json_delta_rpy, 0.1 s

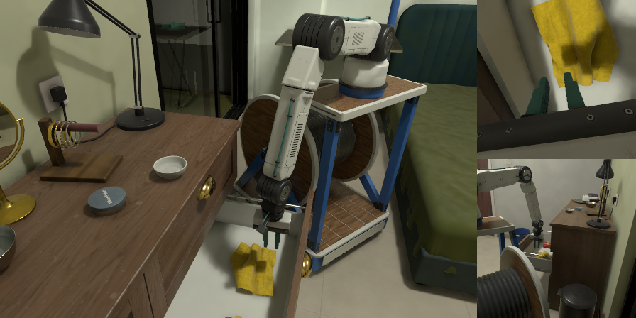R 416 -603 119, 1 1 -100, -73 -69 -1, 24. Camera 1008 -1122 912, -71 47 -52, 56 83 0

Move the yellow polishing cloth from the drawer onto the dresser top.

{"arm": {"position": {"x": 3.9, "y": -2.3, "z": -19.1}, "rotation": {"roll": 0.2, "pitch": 0.1, "yaw": 0.5}}}
